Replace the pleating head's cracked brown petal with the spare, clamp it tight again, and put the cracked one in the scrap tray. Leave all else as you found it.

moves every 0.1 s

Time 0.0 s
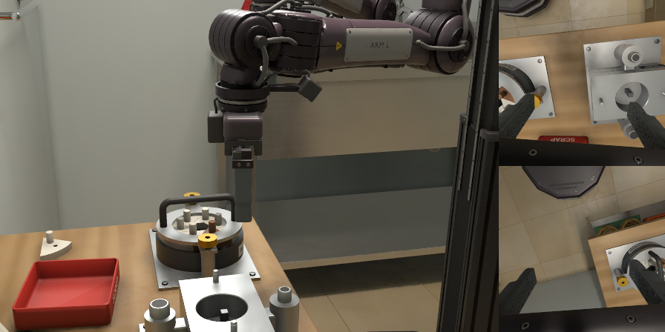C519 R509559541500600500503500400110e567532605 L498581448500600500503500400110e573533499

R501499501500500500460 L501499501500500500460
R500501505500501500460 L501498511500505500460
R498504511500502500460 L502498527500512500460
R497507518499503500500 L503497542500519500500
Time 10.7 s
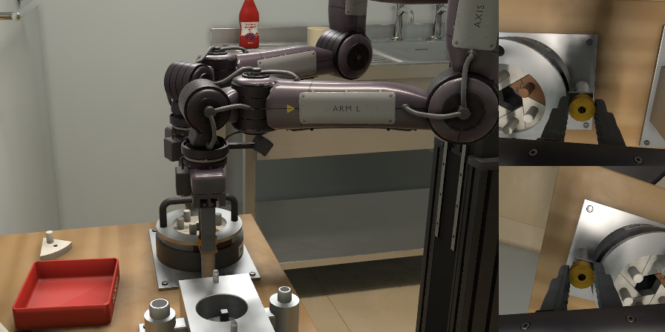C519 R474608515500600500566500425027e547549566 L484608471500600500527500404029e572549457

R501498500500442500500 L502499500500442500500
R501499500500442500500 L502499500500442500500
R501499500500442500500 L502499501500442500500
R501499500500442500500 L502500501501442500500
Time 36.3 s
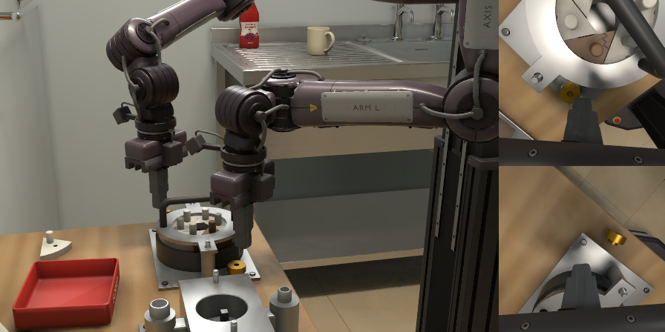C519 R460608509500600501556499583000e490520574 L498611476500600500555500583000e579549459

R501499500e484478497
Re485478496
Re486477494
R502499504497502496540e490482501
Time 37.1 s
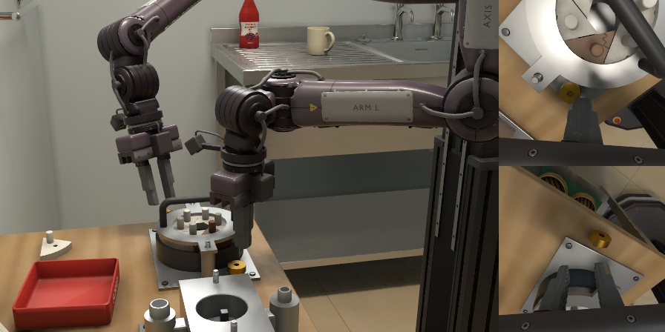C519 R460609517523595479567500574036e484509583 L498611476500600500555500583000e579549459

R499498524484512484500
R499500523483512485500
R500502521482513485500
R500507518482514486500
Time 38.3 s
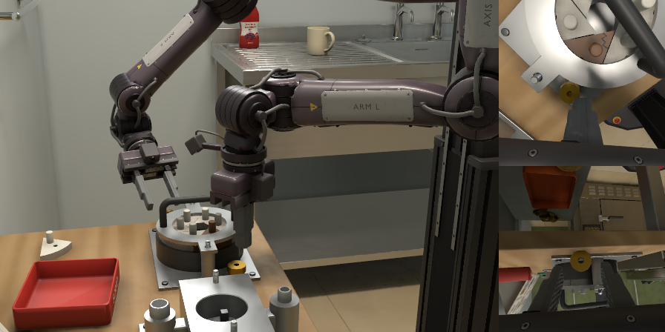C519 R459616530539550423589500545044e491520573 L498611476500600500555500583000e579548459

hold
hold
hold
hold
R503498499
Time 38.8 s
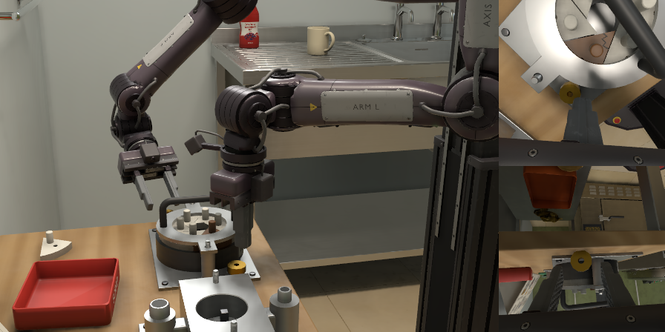C519 R459616530539550423589500545044e491520573 L498611476500600500555500583000e579548459

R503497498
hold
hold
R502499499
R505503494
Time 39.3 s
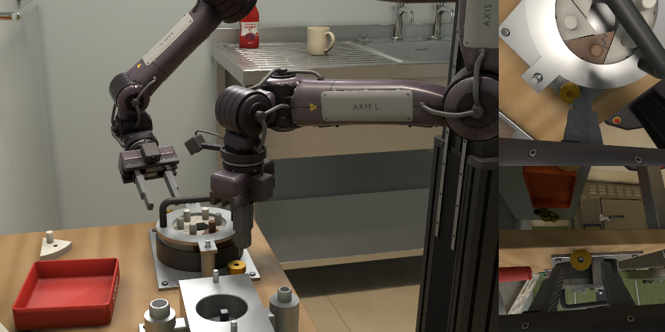C519 R459616529539550423589500545044e491520574 L498611476500600500555500583000e579548459

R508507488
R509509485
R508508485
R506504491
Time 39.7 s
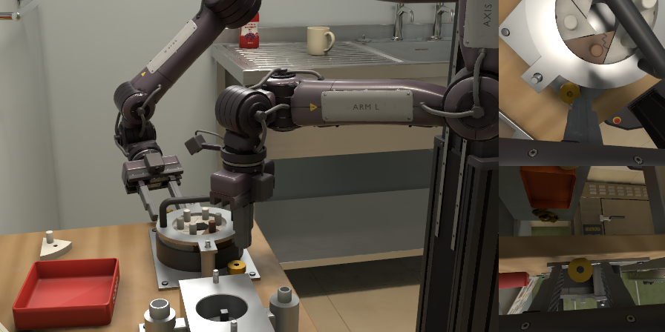C519 R462620524539550423589500545044e492523570 L498611476500600500555500583000e579548459

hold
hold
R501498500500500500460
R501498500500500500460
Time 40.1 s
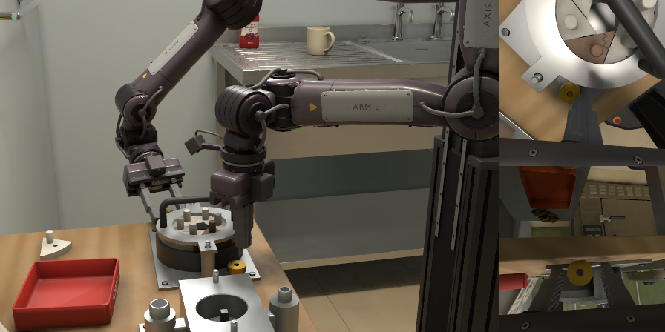C519 R463620523539550423589500545044e493523570 L498611476500600500555500583000e579548459

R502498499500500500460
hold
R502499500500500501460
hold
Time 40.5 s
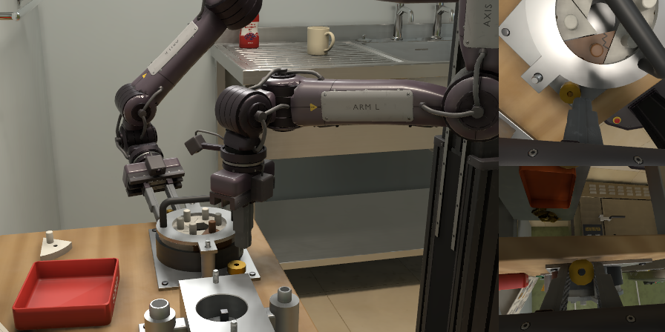C519 R463620523539550423589500545027e493523570 L498611476500600500555500583000e579548459

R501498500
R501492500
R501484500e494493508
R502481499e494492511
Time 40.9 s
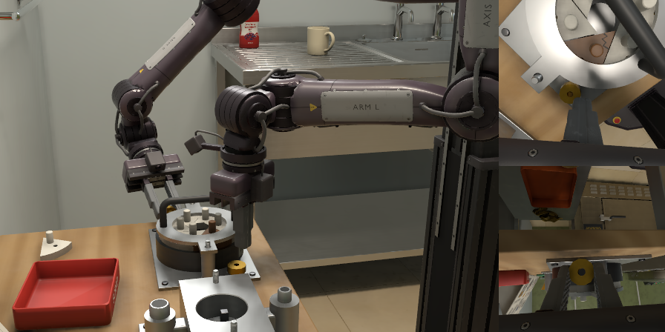C519 R462617523538550423590500545027e491521572 L498611476500600500555500583000e579548459

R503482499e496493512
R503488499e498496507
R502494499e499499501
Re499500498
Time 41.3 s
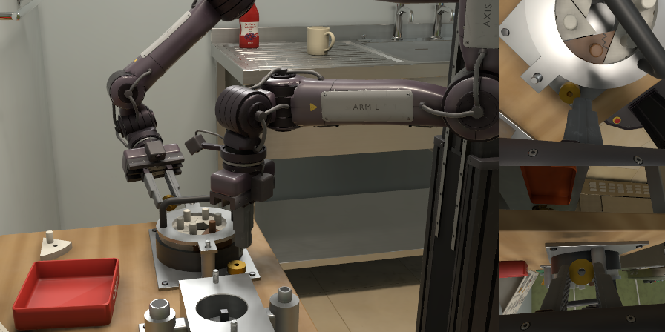C519 R463613523539550423589500545027e490520576 L498611476500600500555500583000e579548459

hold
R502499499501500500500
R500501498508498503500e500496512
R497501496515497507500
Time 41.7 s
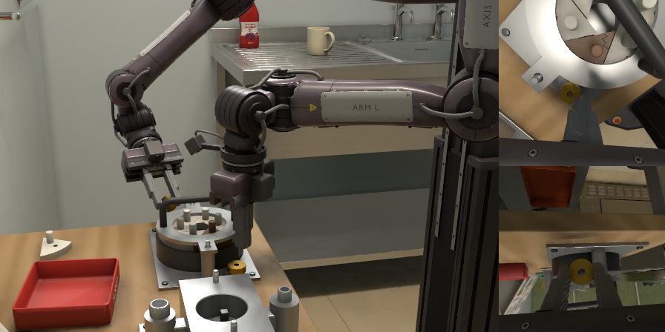C519 R462613523539555426589499546027e490519579 L498611476500600500555500583000e579549459

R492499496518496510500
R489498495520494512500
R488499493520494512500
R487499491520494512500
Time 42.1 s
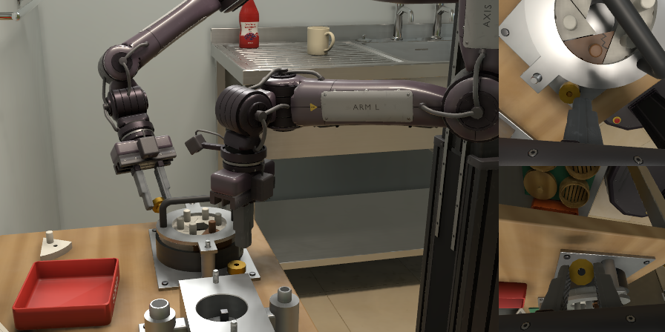C519 R457613521532579448585500553027e490516586 L498611476500600500555500583000e579549459

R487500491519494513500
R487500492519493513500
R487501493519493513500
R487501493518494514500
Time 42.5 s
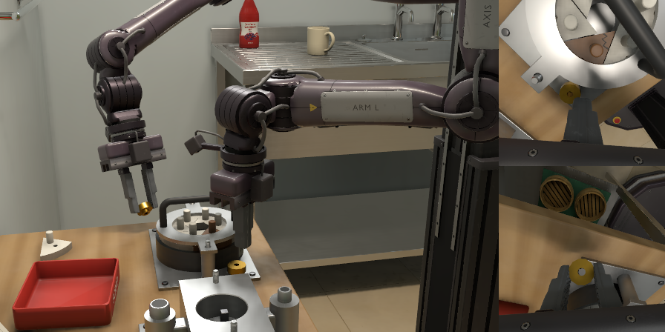C519 R451614517519595476579500561027e486512579 L498611476500600500555500583000e579549459

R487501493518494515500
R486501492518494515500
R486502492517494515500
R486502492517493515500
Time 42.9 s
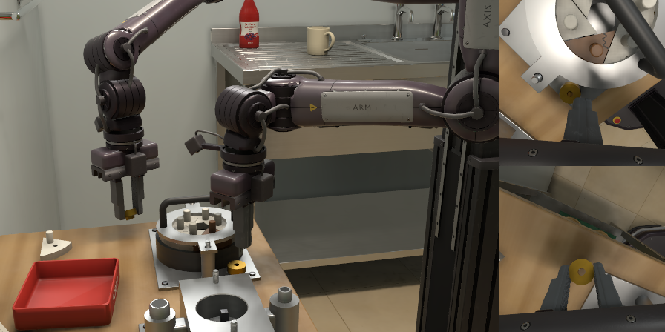C519 R444615514497600503573500568027e483510566 L498611476500600500555500583000e579549459

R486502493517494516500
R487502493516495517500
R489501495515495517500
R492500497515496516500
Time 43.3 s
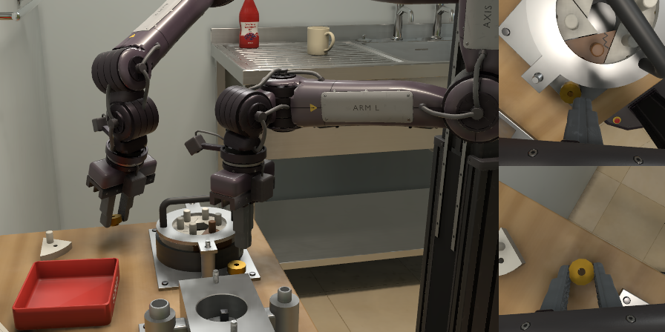C519 R438616511472593525567500574027e486511550 L498611476500600500555500583000e579549459

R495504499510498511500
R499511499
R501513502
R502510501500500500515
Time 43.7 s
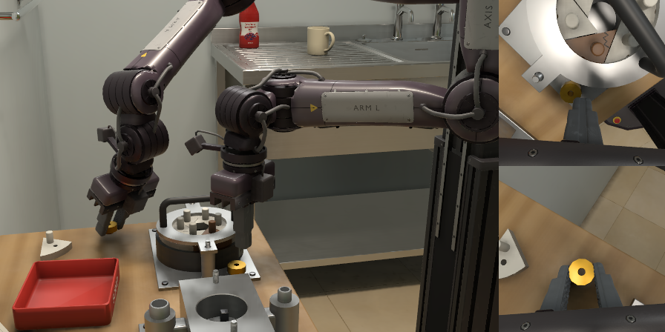C519 R437620510462587533566500575027e491514541 L498611476500600500555500583000e579549459

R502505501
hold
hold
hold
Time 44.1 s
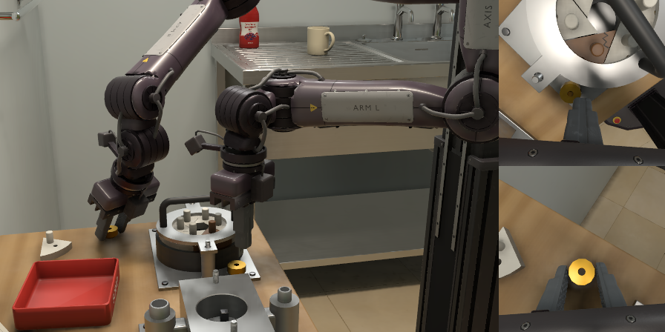C519 R437621510462587533566500576040e492515540 L498611476500600500555500583000e579549459

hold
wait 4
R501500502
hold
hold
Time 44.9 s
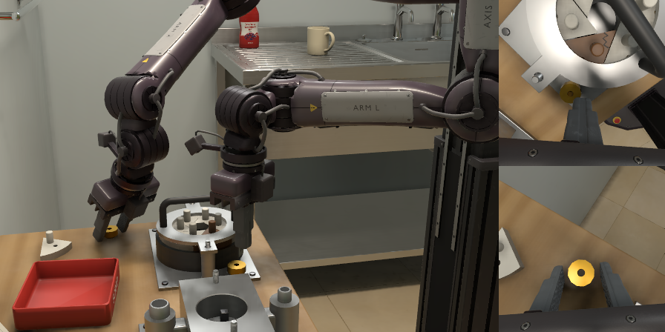C519 R437622510462587533566500575042e492515540 L498611476500600500555500583000e579549459

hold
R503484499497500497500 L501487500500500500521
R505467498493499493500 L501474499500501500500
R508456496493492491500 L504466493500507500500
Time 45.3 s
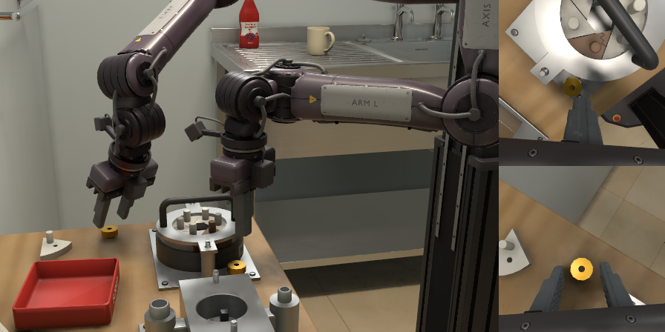C519 R438613509468591527564500577042e487511548 L498604475500600500557500582000e577548452

R514452493494484491500 L509465486500513500500
R523452489494477490500 L514475474500523500500
R533458486495472490500 L519488464500532500500
R544473482496470489500e493484521 L522497460500536500500
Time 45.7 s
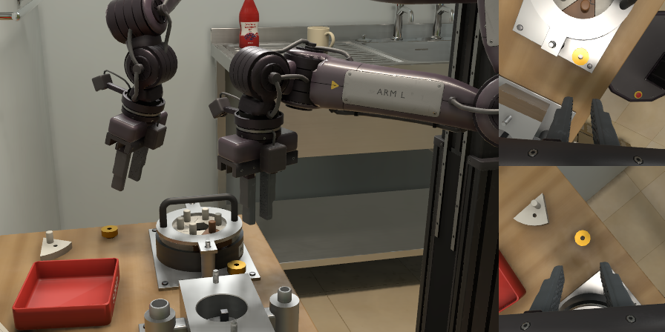C519 R449594504475596509532500595042e479501565 L504595463499600500584500554021e583546439

R551488480497470488500 L521500459500536500500
R554497479498471488500 L520501459500536500500
R554500479499473488500 L519502460499536500500
R547500483500477488500e500499486 L517502467499530500500
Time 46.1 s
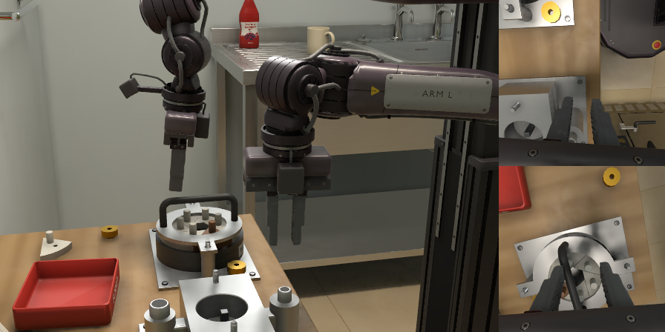C519 R472593495491600499490500599042e478500566 L513596445500600501600500504021e598544447

R536499488501483489500e498492483 L513501476499522500500
R520499494501490493500e498492487 L507500487499512500500
R507500499
hold
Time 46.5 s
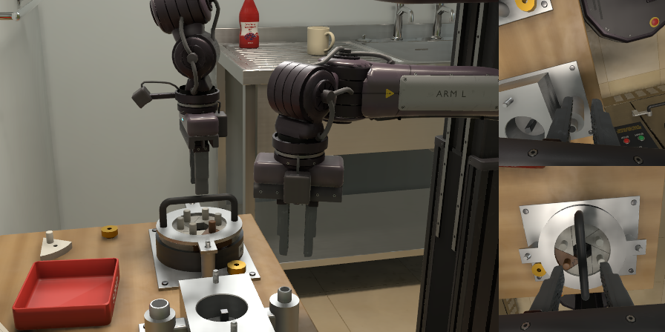C519 R479593493500600500477500597042e478497561 L516596440500600500599500488021e602543453

hold
hold
R501499501
R501503501500500500486
R500512501
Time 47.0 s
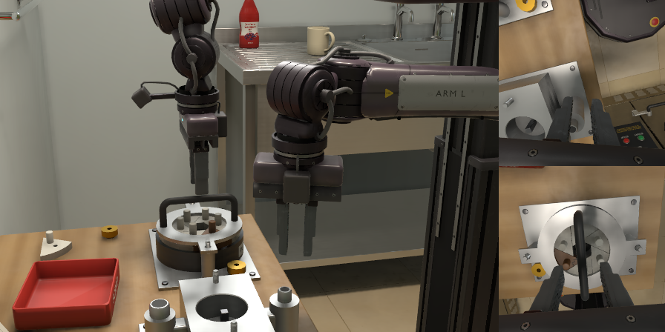C519 R479594493500600500477500597042e478498561 L516596440500600500599500489021e602543452

R500518501
R500517501
R501513500
R501506501
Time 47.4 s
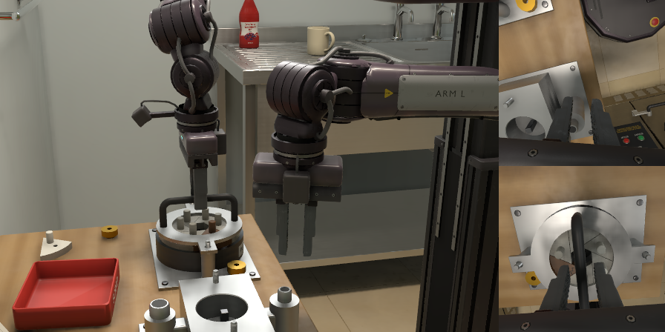C519 R479601493500600500477500597028e479501560 L516596440500600500599500489021e602543452

hold
hold
R500499501500500500472
hold
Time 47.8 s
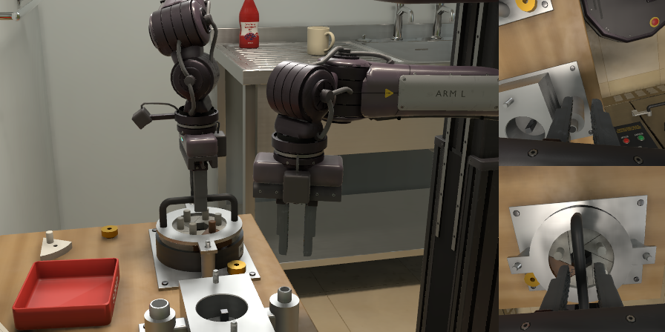C519 R479601493500600500477500597028e479501560 L516596440500600500599500489021e602543452

hold
hold
hold
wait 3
R501494501
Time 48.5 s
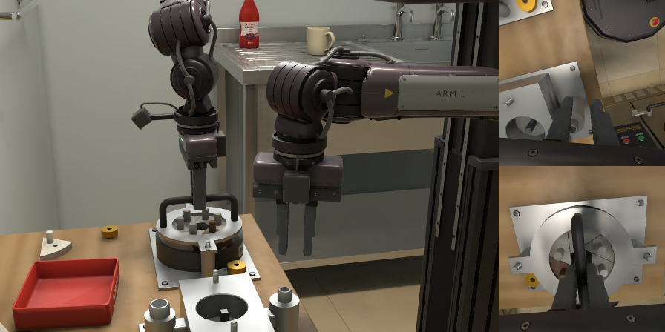C519 R479601493500600500477500597011e479501560 L516596440500600500599500489021e602543452

R501489501
R501485500
R501482500
R501480500
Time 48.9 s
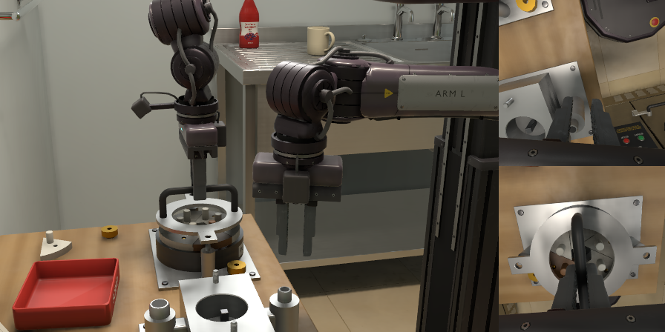C519 R479596493500600500477500597011e478499561 L516596440500600500599500489021e602543452

R501481501
R501488501
R501495501
hold
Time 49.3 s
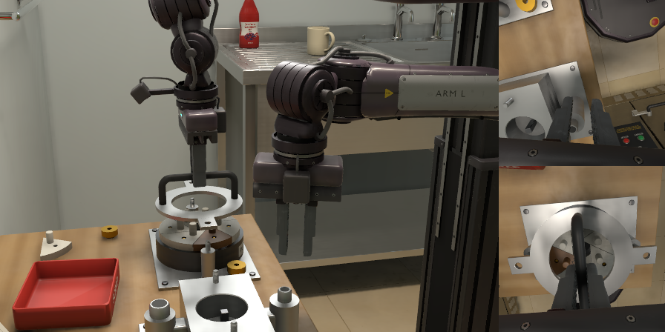C519 R479591493500600500477500597011e478497562 L516596440500600500599500489021e602543452

hold
B500500497
B500500487
B500500474
B500500461
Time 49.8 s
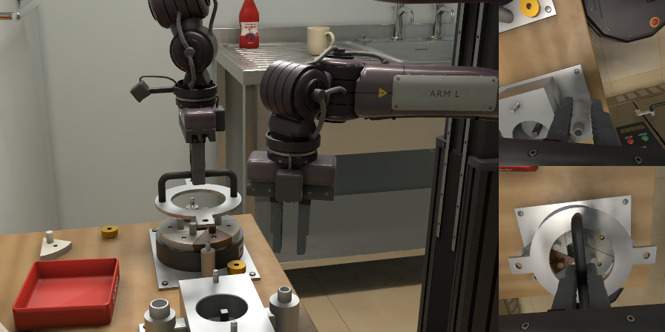C519 R478591497500600500481500598011e479497566 L513596443500600500599500485021e599543451

B500500449
B500500440
B500500433
B500500429
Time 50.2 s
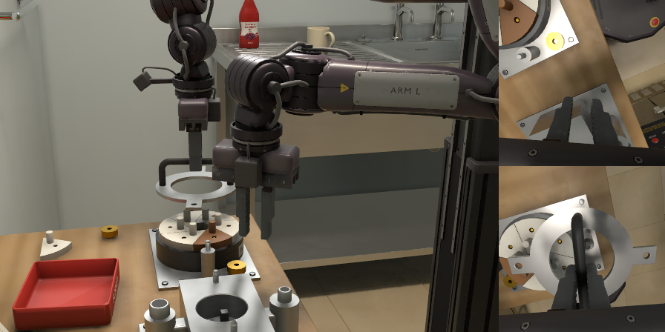C519 R476591515500600500499500600011e490497582 L501596456500600500595500467021e587543449

B500500427
B500500428
B500500432
B500500439
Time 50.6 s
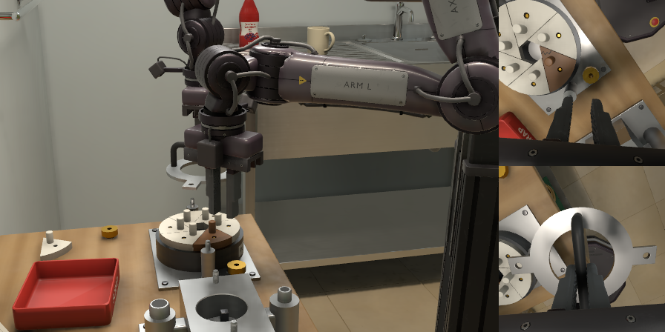C519 R479591537500600500521500598011e507497600 L489596474500600500585500447021e572543448

B500500447
B500500457
B500500470
B500500484
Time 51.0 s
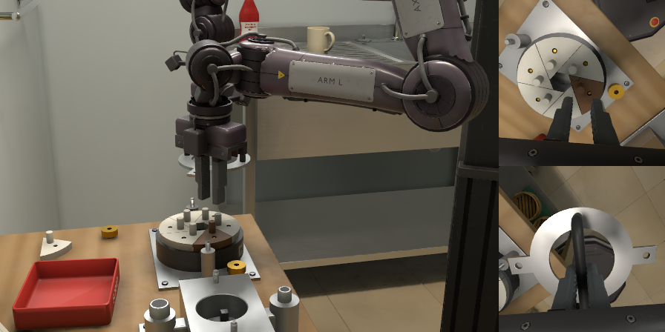C519 R483591551500600500534500594011e519497609 L485596487500600500577500436021e563543450

hold
hold
hold
hold
